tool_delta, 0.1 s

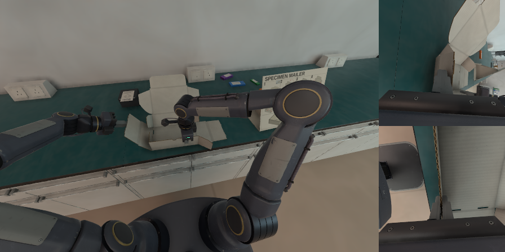R -16 520 365, -1 100 3, -17 -4 98, 3. L -304 460 422, 61 59 53, 63 -76 11, 0. Base. Camera 573, 0 75 66, 100 0 0

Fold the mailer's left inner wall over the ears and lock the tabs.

R501500501501500499498 L508450503499500500501 B500500500
